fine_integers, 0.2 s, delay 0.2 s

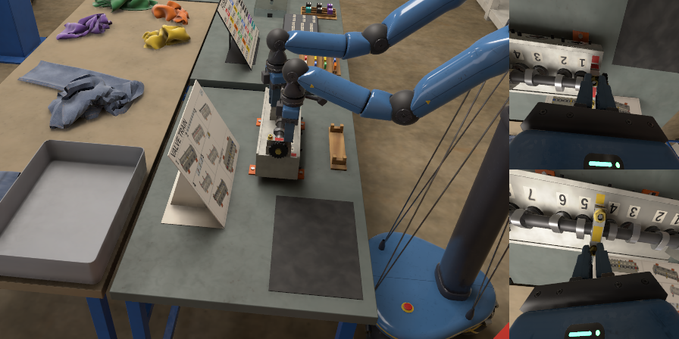R 672 -107 189, 0 0 -100, -33 95 0, 12. L 614 93 189, 1 0 -100, 6 100 0, 12. Base. Camera 644 1344 1057, 4 -78 -63, -100 -9 4
67168,-10673,18934,5190,-30948,3,1238,61438,9330,18888,863,31345,-16,1238,0,0,0

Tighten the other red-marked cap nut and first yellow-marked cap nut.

67196,-10676,18903,-8776,-30155,14,739,61394,9389,18951,14209,28035,-3,739,-17,-9,1
